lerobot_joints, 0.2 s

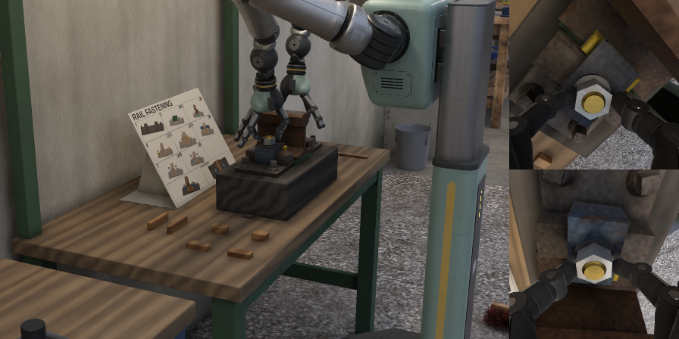R joints 109 34 -113 127 -61 6 -9, 406 -84 201, -1 17 -98, -98 -20 -2, 31, tips 0 -25 144, 23 89 140, 0 24 146, -23 87 140. L joints 121 30 -127 129 -47 7 -137, 407 89 200, 0 -18 -98, -77 -62 11, 31, tips 0 25 144, 23 -90 139, 0 -24 146, -23 -89 140. Torso joints 731. Base. Camera -433 2006 752, 40 -87 -30, -91 -42 0
{"right_j1.pos": 109.1, "right_j2.pos": 33.8, "right_j3.pos": -112.6, "right_j4.pos": 127.0, "right_j5.pos": -61.2, "right_j6.pos": 6.1, "right_j7.pos": -9.5, "right_grip.pos": 24, "right_thumb_x.pos": 0.0, "right_thumb_y.pos": -24.9, "right_thumb_z.pos": 144.5, "right_index_x.pos": 23.0, "right_index_y.pos": 88.9, "right_index_z.pos": 139.6, "right_middle_x.pos": 0.0, "right_middle_y.pos": 23.6, "right_middle_z.pos": 146.2, "right_ring_x.pos": -23.0, "right_ring_y.pos": 87.1, "right_ring_z.pos": 140.1, "left_j1.pos": 120.7, "left_j2.pos": 29.8, "left_j3.pos": -127.4, "left_j4.pos": 128.8, "left_j5.pos": -47.1, "left_j6.pos": 7.2, "left_j7.pos": -136.6, "left_grip.pos": 25, "left_thumb_x.pos": 0.0, "left_thumb_y.pos": 24.8, "left_thumb_z.pos": 144.4, "left_index_x.pos": 23.0, "left_index_y.pos": -89.9, "left_index_z.pos": 139.2, "left_middle_x.pos": 0.0, "left_middle_y.pos": -23.8, "left_middle_z.pos": 145.5, "left_ring_x.pos": -23.0, "left_ring_y.pos": -89.2, "left_ring_z.pos": 139.9, "t1.pos": 730.6, "forward.pos": 0.0, "left.pos": 0.0, "turn_left.pos": 0.0}

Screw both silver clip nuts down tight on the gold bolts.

{"right_j1.pos": 110.5, "right_j2.pos": 33.3, "right_j3.pos": -114.2, "right_j4.pos": 127.3, "right_j5.pos": -59.8, "right_j6.pos": 6.0, "right_j7.pos": -36.9, "right_grip.pos": 27, "right_thumb_x.pos": 0.0, "right_thumb_y.pos": -27.5, "right_thumb_z.pos": 144.5, "right_index_x.pos": 23.0, "right_index_y.pos": 89.4, "right_index_z.pos": 139.2, "right_middle_x.pos": 0.0, "right_middle_y.pos": 25.6, "right_middle_z.pos": 146.2, "right_ring_x.pos": -23.0, "right_ring_y.pos": 87.8, "right_ring_z.pos": 139.9, "left_j1.pos": 119.0, "left_j2.pos": 31.1, "left_j3.pos": -125.3, "left_j4.pos": 128.9, "left_j5.pos": -49.3, "left_j6.pos": 6.8, "left_j7.pos": -109.2, "left_grip.pos": 26, "left_thumb_x.pos": 0.0, "left_thumb_y.pos": 27.9, "left_thumb_z.pos": 144.4, "left_index_x.pos": 23.0, "left_index_y.pos": -89.1, "left_index_z.pos": 139.4, "left_middle_x.pos": 0.0, "left_middle_y.pos": -24.1, "left_middle_z.pos": 145.2, "left_ring_x.pos": -23.0, "left_ring_y.pos": -90.2, "left_ring_z.pos": 138.9, "t1.pos": 730.6, "forward.pos": 0.0, "left.pos": 0.0, "turn_left.pos": 0.0}
